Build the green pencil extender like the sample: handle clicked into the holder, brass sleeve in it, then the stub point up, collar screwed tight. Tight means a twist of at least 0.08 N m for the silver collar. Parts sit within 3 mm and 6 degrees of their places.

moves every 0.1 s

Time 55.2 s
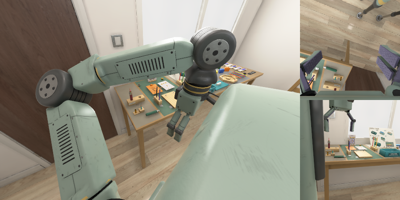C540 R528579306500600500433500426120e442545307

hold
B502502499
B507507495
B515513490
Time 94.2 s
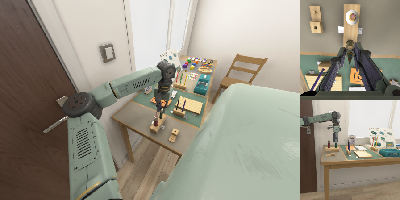C540 R516614360500600500417500555021e440571316

R500501500500531501507
R501501500500506500500
R500499500500477500500
R500499500500456500500
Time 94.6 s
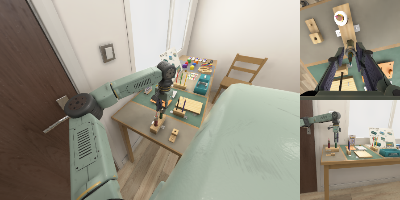C540 R517615360500600500424500565028e440571316

R500500500500447500500
R500500500500445500500
R500500501500444499500
R500500500500445499500
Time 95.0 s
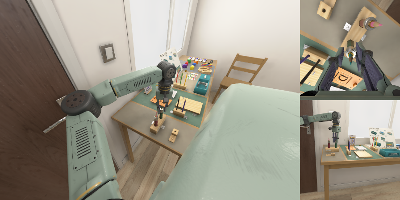C540 R517614360500600500401500488028e440567315

R499500500500446500500
R499499500500445500500
R500500500500445500500
R500500500500445500500
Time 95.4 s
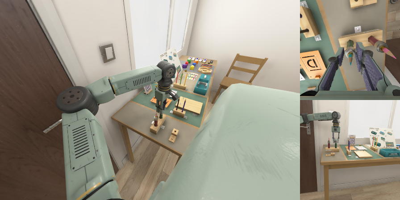C540 R516614360500600500441500419028e440562314

R500500500501445500500
R500500500501445500500
R500500500500445500500
R500500500500443500500
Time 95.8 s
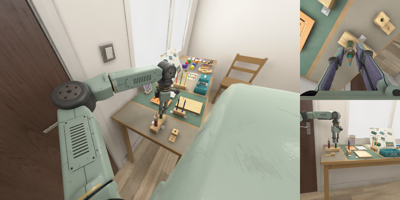C540 R516615360499600500519500402028e441556312

R500500500500444499500e500498499
R500500500500445499500e498505501
R500500500500445500500
R500500500500445500500e501498500
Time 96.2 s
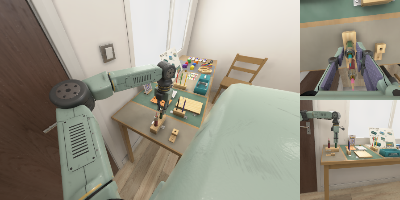C540 R517615360500600500586500450028e441555311

R500500500501445500500e499503501
R500500500500446500500
R500500500500446500500e501501501
R500500500500445500500e500503501
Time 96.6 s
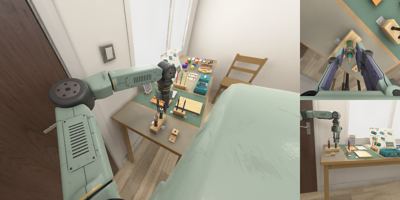C540 R516615361500600500596500529028e441555312

R500500500500444500500e500499499
R500500500500445500500e499502500
R500500500500445500500
R500500500500445500500
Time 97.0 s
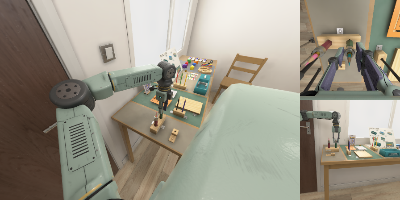C540 R516615360500600500542500591028e441555311

R500500500501445500500e503487496
R500500500500448500472
R500500500500466500500
R500499500500486500500
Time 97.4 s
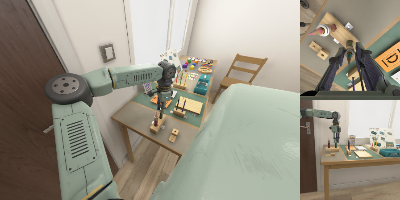C540 R516614360500600500475500597023e442550310

hold
hold
hold
hold
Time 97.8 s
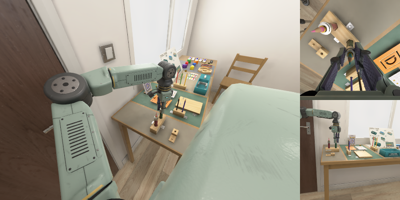C540 R516614360500600500472500596021e442549310

R500500500500523500500
R500500500500547500500
R500500500500556500500
R500500501500555500500
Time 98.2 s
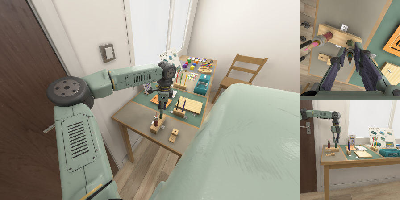C540 R516615360500600500527500596021e441554311

R500500501500555500500
R500500501500556500500e498516505
R500500501500555500500
R500500501500555500500
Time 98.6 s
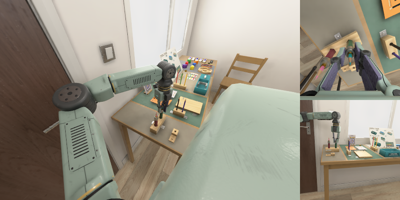C540 R516615360500600500589500545021e440560313

R501500501500555500500
R501500501500557500500
R501500501500557500500
R501500501500556500500e500514504
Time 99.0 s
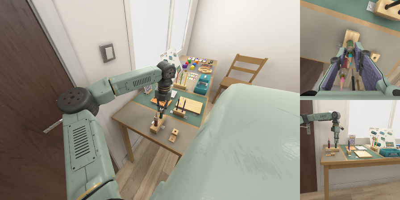C540 R516615360500600500593500464021e440565314

R501499501500556500500
R502499501500556500500
R502499501500557500500
R502499501500556500500e500496499
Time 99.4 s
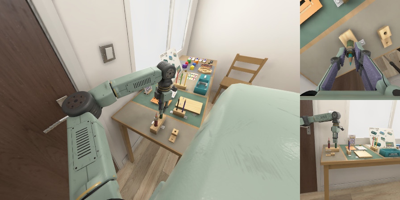C540 R516615360499600500536500407021e440569315

R502499500500556500500
R502499500500556500500
R502499500499556500500e501502501
R501499500499555500500e500492498
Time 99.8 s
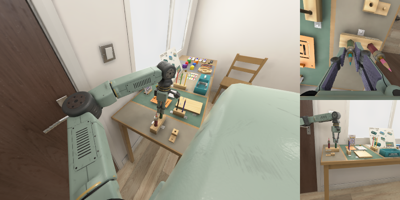C540 R516615360499600500456500410021e440569315

R501499500500557500500
R501499500500556500500
R501499500499556500500
R501499500499557500500e500495499
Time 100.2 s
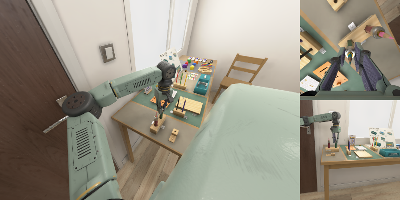C540 R516615360500600500403500474021e440570315

R501499500500556500500
R501499500500555500500
R500499500500556500500
R500499500500552500510
